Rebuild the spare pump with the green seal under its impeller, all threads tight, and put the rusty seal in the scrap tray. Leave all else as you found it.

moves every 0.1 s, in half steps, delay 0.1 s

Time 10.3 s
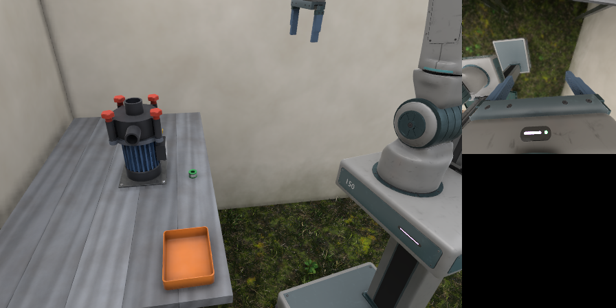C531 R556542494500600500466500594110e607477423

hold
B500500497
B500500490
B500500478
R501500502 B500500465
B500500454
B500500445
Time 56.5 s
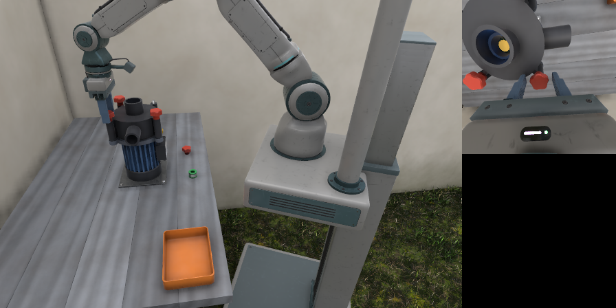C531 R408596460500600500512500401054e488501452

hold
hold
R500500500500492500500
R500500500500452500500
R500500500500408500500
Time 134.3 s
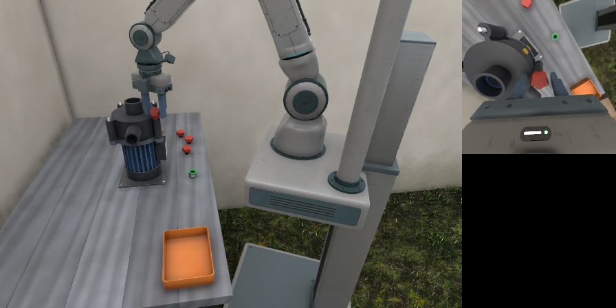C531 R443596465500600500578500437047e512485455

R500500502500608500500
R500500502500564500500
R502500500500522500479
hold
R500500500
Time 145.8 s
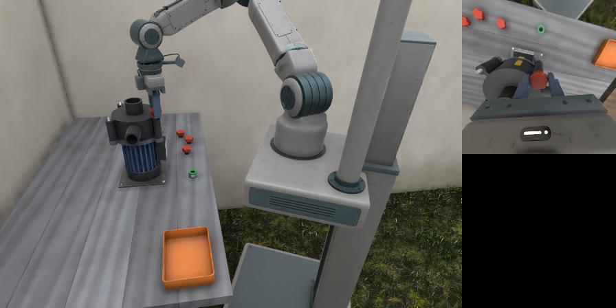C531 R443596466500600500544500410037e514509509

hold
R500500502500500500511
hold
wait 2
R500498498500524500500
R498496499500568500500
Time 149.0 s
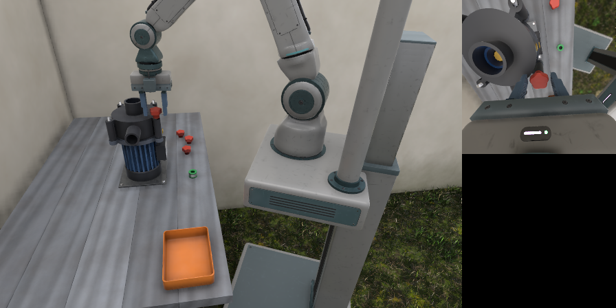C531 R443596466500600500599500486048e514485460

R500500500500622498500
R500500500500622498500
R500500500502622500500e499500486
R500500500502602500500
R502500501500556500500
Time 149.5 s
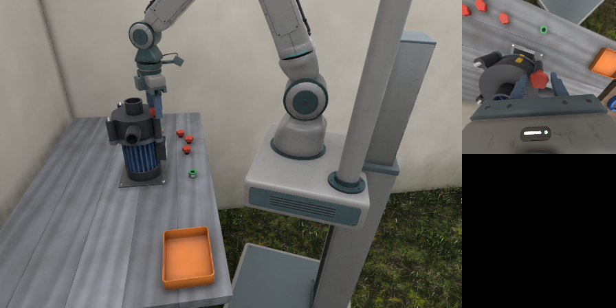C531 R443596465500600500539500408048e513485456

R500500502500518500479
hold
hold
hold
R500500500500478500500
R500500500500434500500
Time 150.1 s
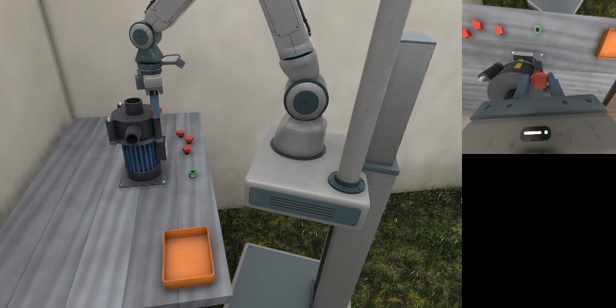C531 R443596466500600500532500405036e513485456

R500500500500396500500
R498500500500380500500
R498498500500376500500
R498498500498376500500
R498498500498376500500
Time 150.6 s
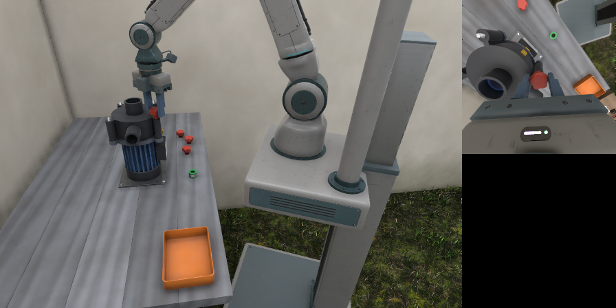C531 R443595466500600500595500468036e514485460

R498498500498378500500
R498498500498378500500
R498498500498378500500e505502530
R498498500498376500500
R498498500498376500500
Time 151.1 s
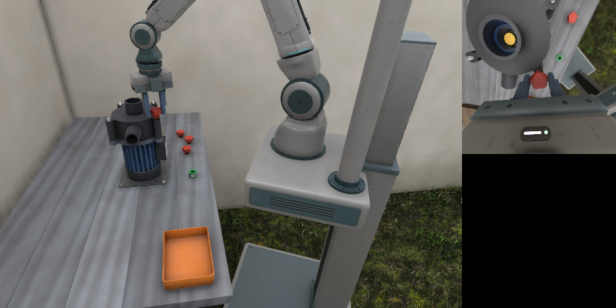C531 R443596466500600500574500567036e514485466

R498498500498376500500
R498498499498378500500
R498498499498378500500
R498498500498376500500e504508536
R498498500498376500500
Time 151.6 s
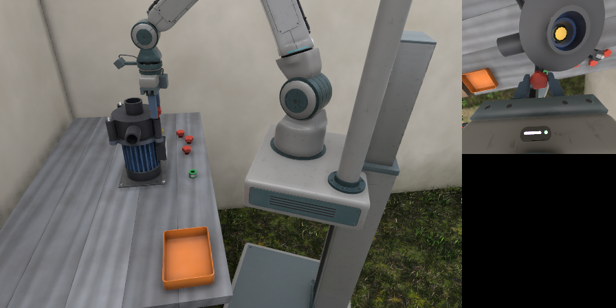C531 R443596466500600501476499597036e515487472

R498498500498378500500
R498498500498378500500
R498498499498376500500e503516547
R498498499500376500500
R498496500500376500500
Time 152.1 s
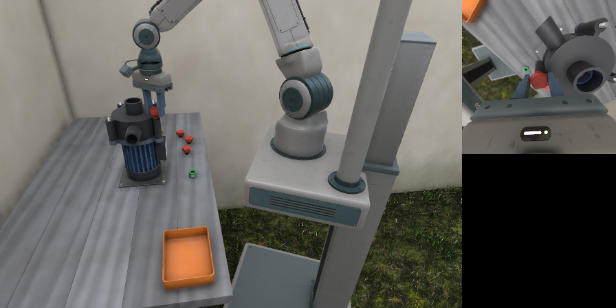C531 R443596466500600500403500526036e516490482

R498496500500378500500
R498496500500378500500e501528555
R498496500500376500500
R496496501500376500500
R496496501500378500500
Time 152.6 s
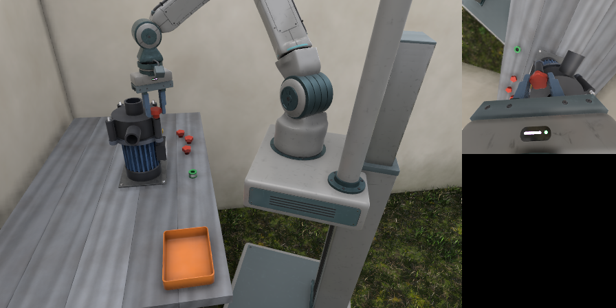C531 R443596466500600500431500428036e516497495

R496496499500378500500
R496494499500376502500
R496492499500376502500
R496488501500398502500e495554557
R496488501499444502500e496546546
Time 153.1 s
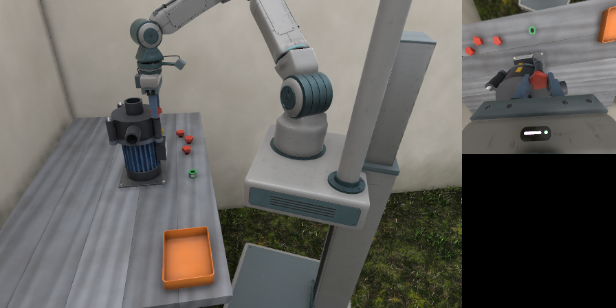C531 R443595466500600500530500404036e515507508

R498492500498482500500e498528527
Re497510507
hold
hold
hold
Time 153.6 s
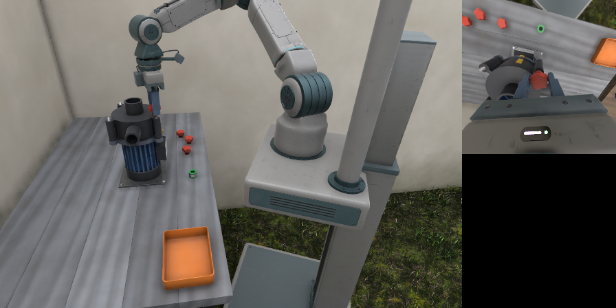C531 R443594466500600500544500410036e514511512

R499482504500510500500
R497466515500524500500
R492462545500548500500
R487470575500574500500
R482482607500598500500
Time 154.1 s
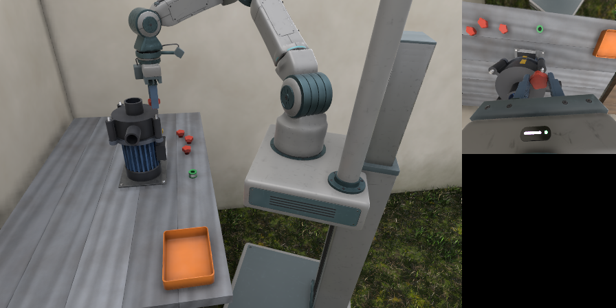C531 R442588471500600500522500402036e519507510

R477492624500610500500
R475502633500618500500e508496500
R475510633500618500500e497506505
R477522631501620498500e485512508
R476532629501620498500e476520510
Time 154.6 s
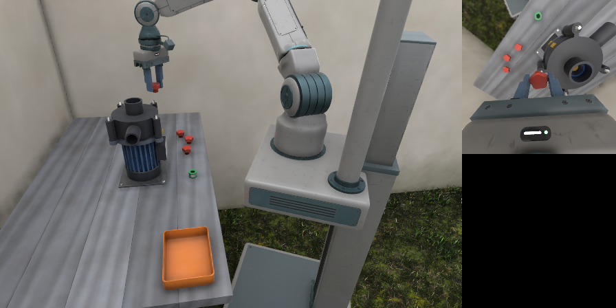C531 R436587503500600499431499428036e521506510

R477546624502620500500e470530513
R478558618502618500500
R480574609500618500500
R479588597500620500500
R484604584500620500500
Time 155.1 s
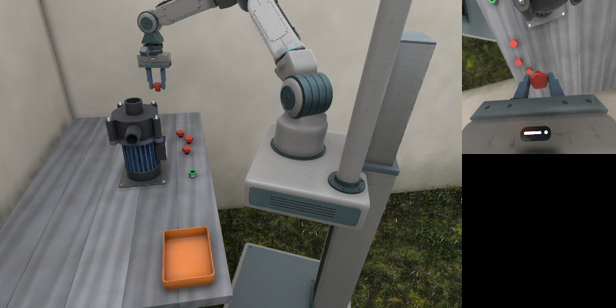C531 R431601533500600499403500524036e511517514

R488612571502618500500
R490622554502618500500e454566515
R491628541502618500500e454570513
R494628528500614500500
R496620517500606500500
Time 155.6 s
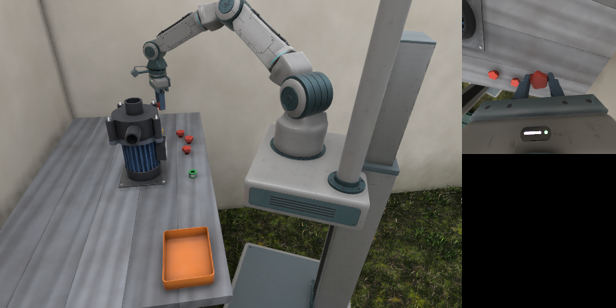C531 R428630548500600500471500596036e499533518

R498600509500590500500
R499582504500572500500
R500560500500548500500
R502548500500528500500
R500534500
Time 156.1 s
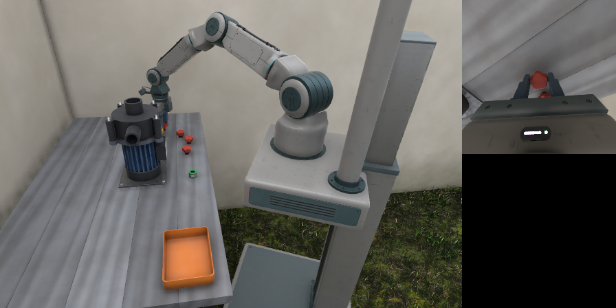C531 R428652550500600500534500594036e492545517

R500526500
R500516498500500500500
hold
hold
R500500500500500500500
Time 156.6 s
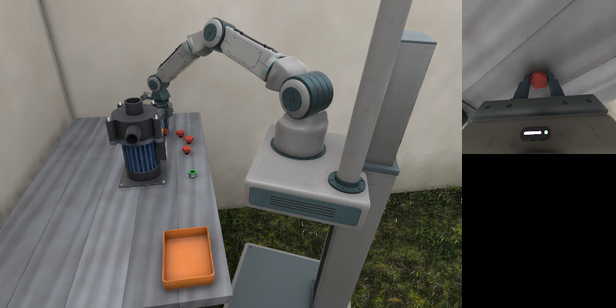C531 R428656550500600500537500593036e491547517

hold
hold
hold
R500500500500500500518
hold
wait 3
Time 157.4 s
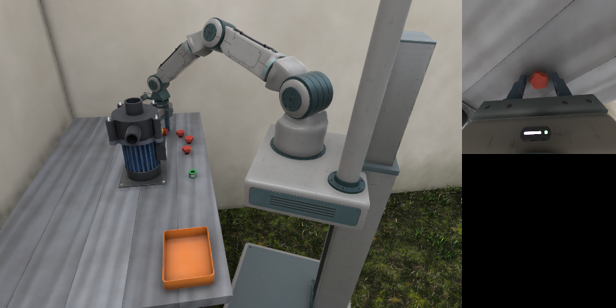C531 R428657550500600500537500593054e491547517

R500482500
R500460498
R500428498500496500500
R501408496500492500500
R500384492500488500500
R500370484500486500522
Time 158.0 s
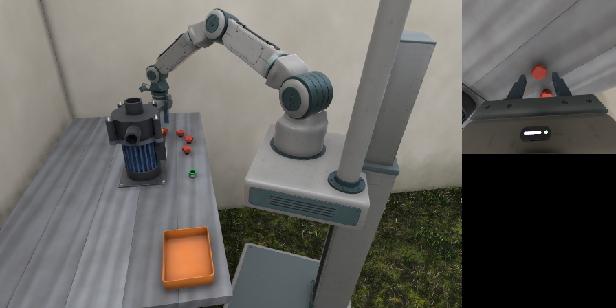C531 R428641550500600500533500594054e495534515

R498362476500484500500
R498364464500484500500
R497368449500484498500e531426466
R495374435500484498500e530430460
R496386421498484499500
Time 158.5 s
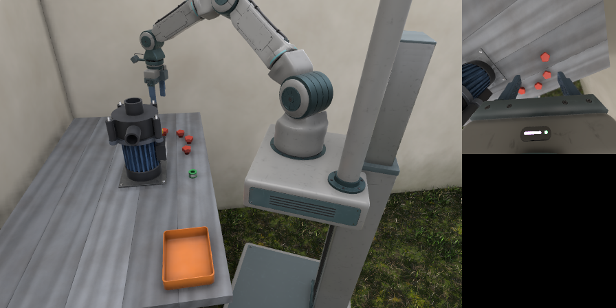C531 R427608540500600501520499598076e502514506

R494396405498484500500
R493412391500484500500
R493426381500484500500
R493444370500484498500
R493458364500484498500
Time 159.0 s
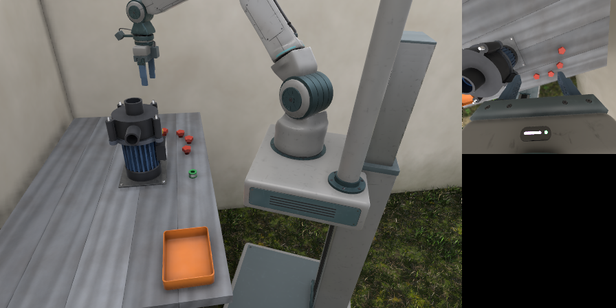C531 R426585514500600500506500600076e507499491

R493474364500484500500
R494484368498486500500e502476456
R496500384498488500500e497486468
R495514407500490498500
R496532439500492500500
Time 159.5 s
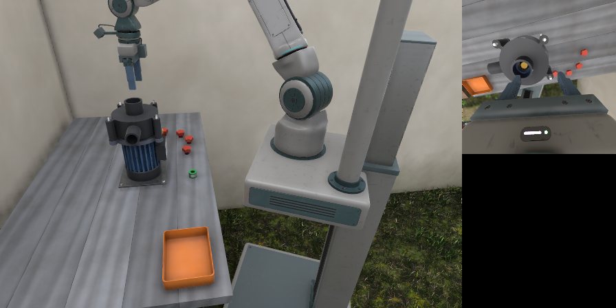C531 R424580483500600500494500600076e507493480

R497546468498494500500
R502556491
R500556500
R500548500500500500500
R500540500
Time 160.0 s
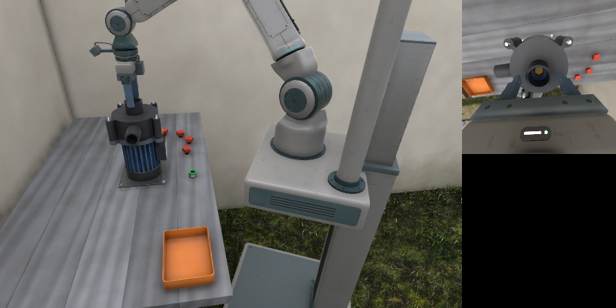C531 R424592476500600500491500600076e503496481

R500526500
R500510500
hold
hold
hold
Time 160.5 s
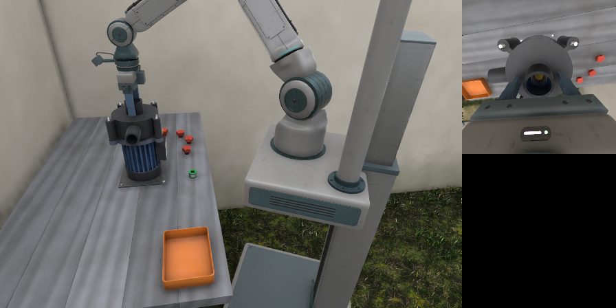C531 R424597476500600500491500600076e502497481

R500500500500500500470
hold
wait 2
R500498500
R500482500
R500460500
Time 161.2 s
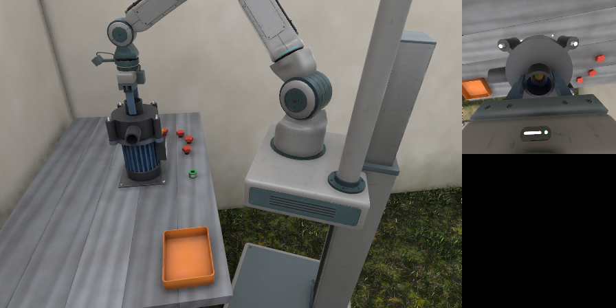C531 R424596476500600500491500600056e502497481

R500438500
R500424500
R500422502
R500422500
R503432493
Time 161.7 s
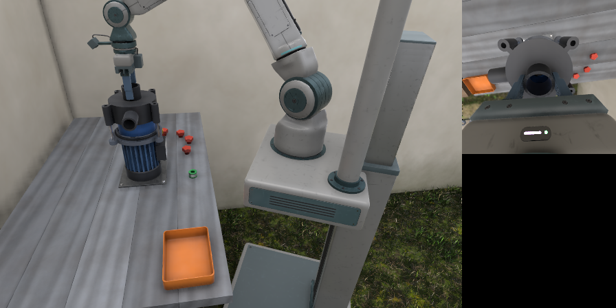C531 R424581477500600500491500600056e507492478

R504440481
R507456451e514486480
R512468419e512484473
R517484389
R520494374
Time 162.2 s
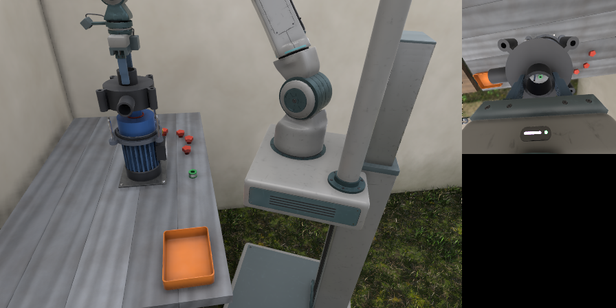C531 R426569465500600500491500600056e511488471

R523508367
R521518370
R521540376
R519558385
R515584406
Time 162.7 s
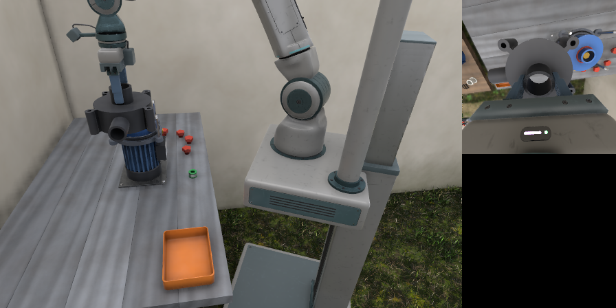C531 R431575433500600500491500600056e508487461

R512602427e445530486
R508618455e439538494
R505626476e436544496
R503630497
R500628510
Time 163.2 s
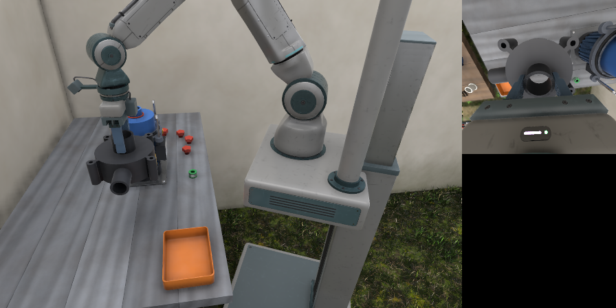C531 R433604419500600500491500600056e493497458

R497620523
R496610528
R498592527
R498574525
R498554519
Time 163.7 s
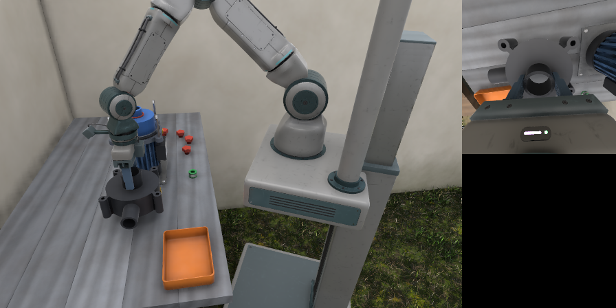C531 R432632424500600500491500600056e480509458

R500542510
R501530504e482522504
R500524502e486520503
R500512502
hold
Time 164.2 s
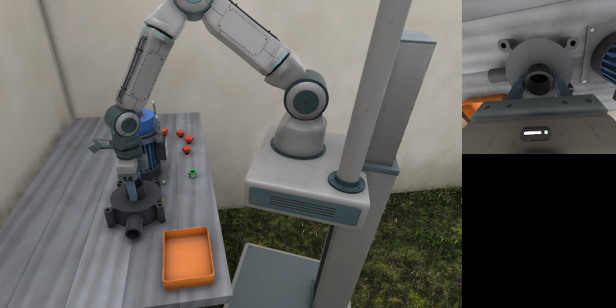C531 R432641426500600500491500600056e476514458

hold
R500498500
hold
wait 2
R500500500500500500520
hold
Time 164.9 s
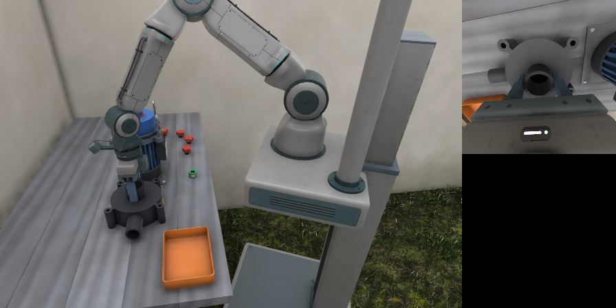C531 R432641426500600501491499600070e476514458

hold
hold
R500496500
R500478500
R502456500
R502432501
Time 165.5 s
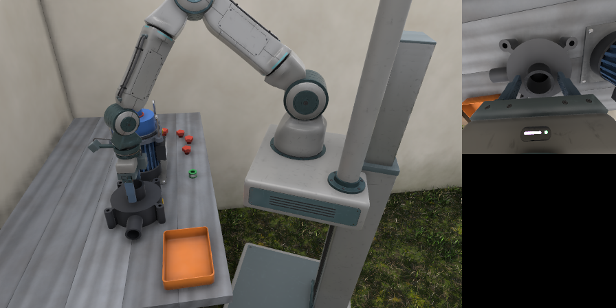C531 R432637426500600500491499600076e478512459

R500414502500500500497
R498394509
R496378517500500498489
R493370532
R493372549e569452531
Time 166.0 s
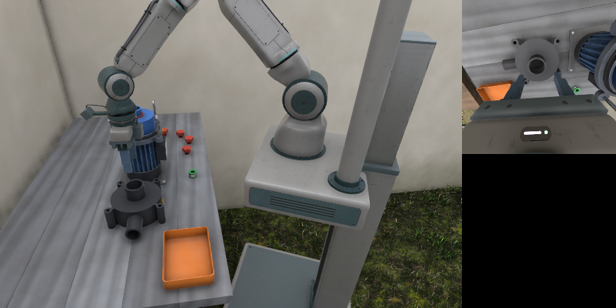C531 R431610429500600500491500600062e492498463

R490382572500500500500e563460535
R487398593
R481424613
R478450626
R479474630
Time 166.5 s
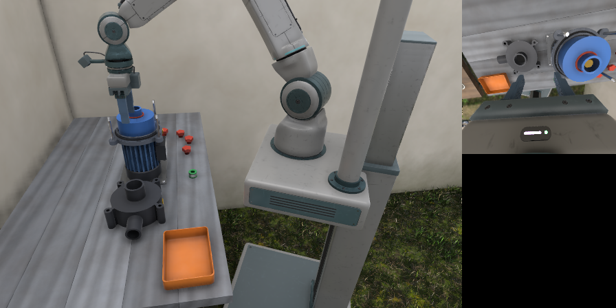C531 R428587453500600500491500600062e505491472

R479494624
R485514602
R487532577
R493544543
R498550517e484520520
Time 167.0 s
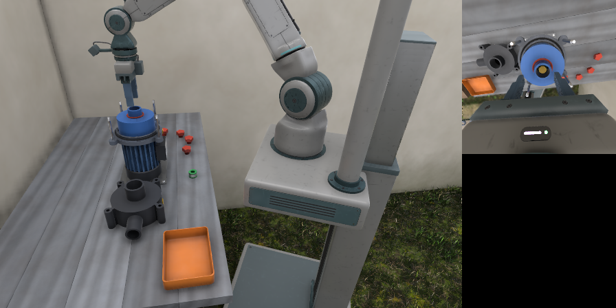C531 R424591476500600500491500600062e503496481

R500546502
R500536500
R500520500
R500508498
hold
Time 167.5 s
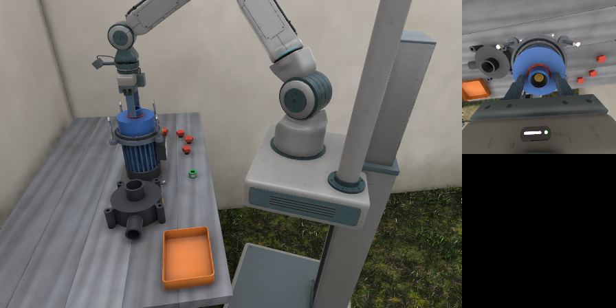C531 R424599476500600500491500600062e501499483

hold
hold
R500498500500500500472
hold
hold
R500500500
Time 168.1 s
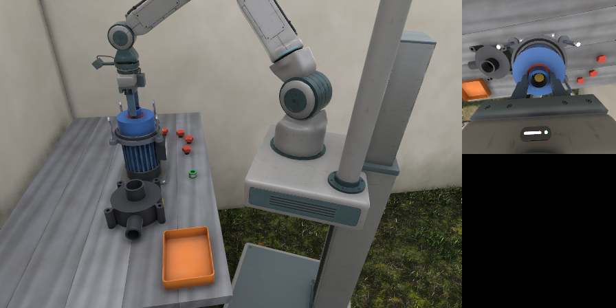C531 R424599476500600500491500600043e501499483

R500494500
R500474500
R500450500
R500432500
R500424502
R500426502
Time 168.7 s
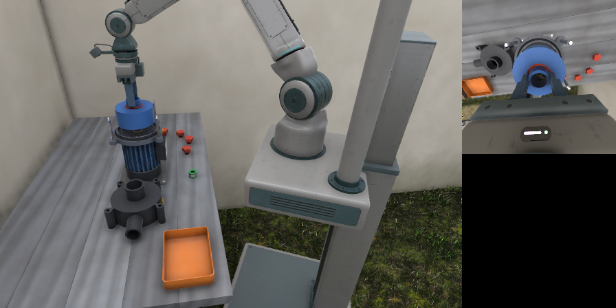C531 R424587476500600500491500600043e505495480

R502434508
R504452528
R509466557
R515476593e522502532
R521484616e522508542
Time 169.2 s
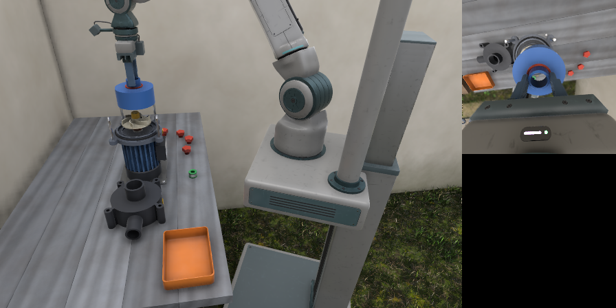C531 R425575487500600500491500600043e510493482

R523490624e519512545
R521496616
R516506597
R512522579
R510556561
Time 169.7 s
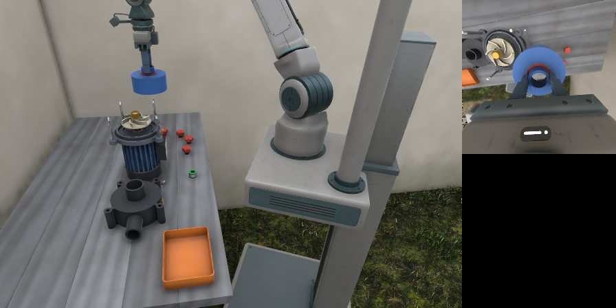C531 R430576514500600500491500600043e513496492

R509590547
R506620534
R503634524
R503640514e471552542
R502638510
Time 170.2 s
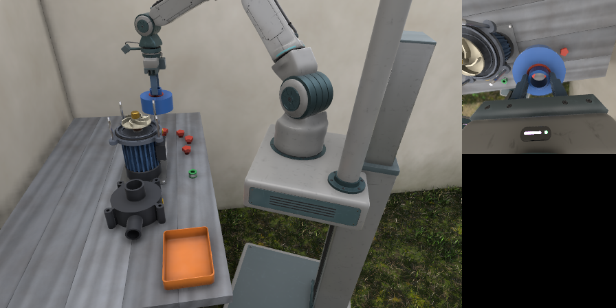C531 R431605522500600500491500600043e507506501

R502632508
R501624504
R502604500
R502582500
R500560500
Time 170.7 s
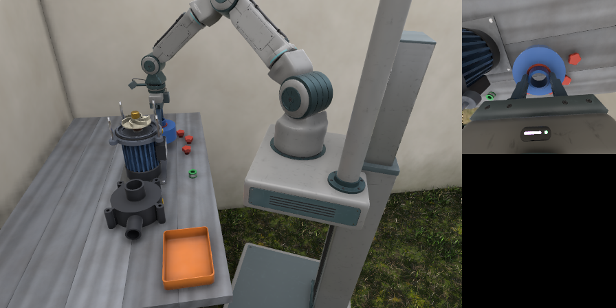C531 R432634523501600500491500600043e498520508

R500546498
R500534500
R500524500
R500512500
hold
